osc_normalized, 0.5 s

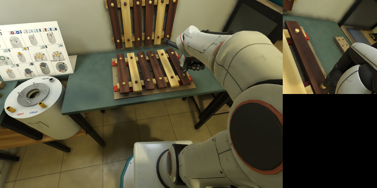R 532 -119 86, 0 0 -100, 69 -72 0, 0, tips 30 63 114, 25 67 176, 9 62 106, -14 57 94, -31 55 85. Camera 13 154 604, 58 -2 -81, -3 -100 0

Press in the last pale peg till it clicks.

[-0.006, -0.006, -0.179, 0.000, 0.000, 0.000, 1.00, 0.000, 0.000, 0.000, 0.000, 0.000, 0.000, 0.000, 0.000, 0.000, 0.000, 0.000, 0.000, 0.000, 0.000, 0.000]
